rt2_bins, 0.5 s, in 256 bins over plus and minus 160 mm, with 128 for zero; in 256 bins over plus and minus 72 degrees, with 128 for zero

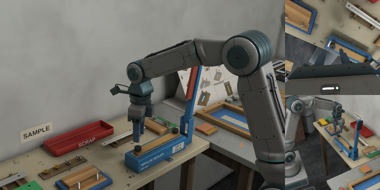R 525 123 129, 1 0 -100, 63 -78 0, 46. Camera -312 742 727, 73 -55 -40, -59 -81 3

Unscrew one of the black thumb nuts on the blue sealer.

0 129 128 109 128 128 111 149
